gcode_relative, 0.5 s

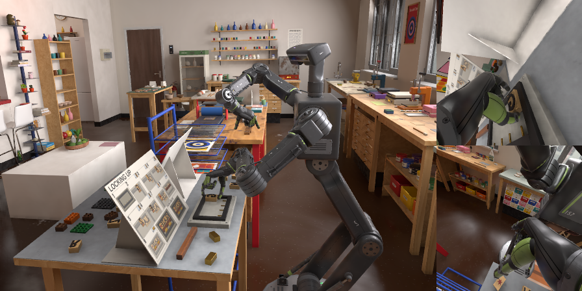R 330 -234 270, -1 -37 -93, -100 -6 3, 72, tips 15 -12 123, 15 106 124, 6 43 74, -10 40 66, -21 39 60. L 461 129 46, 19 39 -90, -98 1 -21, 37, tips 15 -11 124, 15 -82 126, 6 -43 74, -10 -40 66, -21 -39 59. Base. Camera 189 1523 657, 16 -95 -26, -99 -16 -2

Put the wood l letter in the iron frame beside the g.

T1 G91 G1 X0.0 Y0.0 Z0.0 A0.0 B0.0 C0.0 S71.6
T2 G91 G1 X-4.6 Y0.2 Z-0.2 A0.0 B0.0 C0.0 S36.2
